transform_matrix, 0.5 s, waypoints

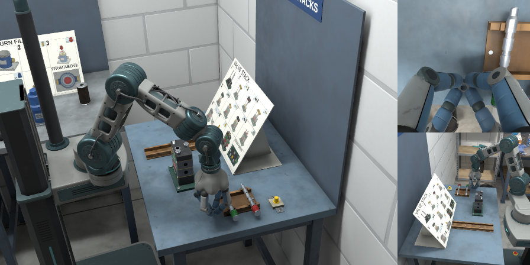R 373 -381 48, 0 0 -100, 67 -74 0, 12, tips 0 -15 156, 16 0 157, 0 16 157, -17 0 157. Base. Camera 3 -1466 1080, 25 80 -54, 94 -33 -5
matrix: 0.745 0.667 0.002 0.373 0.667 -0.745 -0.002 -0.381 0.000 0.003 -1.000 0.048; gripper: 0.012; thumb: 0.000 -0.015 0.156; index: 0.016 0.000 0.157; middle: 0.000 0.016 0.157; ring: -0.017 0.000 0.157
base: 0.000 0.000 0.000

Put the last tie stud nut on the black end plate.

matrix: 0.208 0.978 0.000 0.366 0.978 -0.208 -0.004 -0.310 -0.004 0.001 -1.000 0.119; gripper: 0.000; thumb: 0.000 -0.008 0.153; index: 0.001 0.000 0.149; middle: 0.000 0.001 0.148; ring: -0.001 0.000 0.149
